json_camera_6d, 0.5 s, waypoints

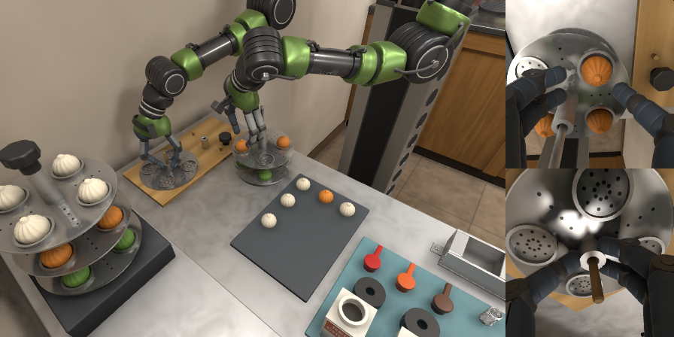R -236 -15 802, 15 80 58, 95 -29 16, 13, tips 0 -15 144, 12 15 146, -12 15 145. L -21 -86 736, 3 72 70, -65 -51 55, 43, tips 0 31 146, 12 -30 147, -12 -29 147. Base. Camera 575, -3 -72 -70
{"right": {"position": [-0.236, -0.015, 0.802], "rotation": [-0.292, -0.525, 0.799, 0.945, -0.287, 0.157], "gripper": 0.013, "thumb": [0.000, -0.015, 0.144], "index": [0.012, 0.015, 0.146], "middle": [-0.012, 0.015, 0.145]}, "left": {"position": [-0.021, -0.086, 0.736], "rotation": [-0.756, 0.472, -0.454, -0.654, -0.515, 0.555], "gripper": 0.043, "thumb": [0.000, 0.031, 0.146], "index": [0.012, -0.030, 0.147], "middle": [-0.012, -0.029, 0.147]}, "base": [0.000, 0.000, 0.000]}

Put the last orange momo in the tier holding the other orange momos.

{"right": {"position": [-0.236, -0.043, 0.775], "rotation": [-0.291, -0.551, 0.782, 0.943, -0.305, 0.135], "gripper": 0.000, "thumb": [0.000, 0.000, 0.137], "index": [0.012, 0.002, 0.141], "middle": [-0.012, 0.003, 0.142]}, "left": {"position": [0.061, -0.053, 0.701], "rotation": [-0.457, 0.631, -0.627, -0.889, -0.303, 0.343], "gripper": 0.046, "thumb": [0.000, 0.032, 0.146], "index": [0.012, -0.031, 0.147], "middle": [-0.012, -0.031, 0.147]}, "base": [0.000, 0.000, 0.000]}
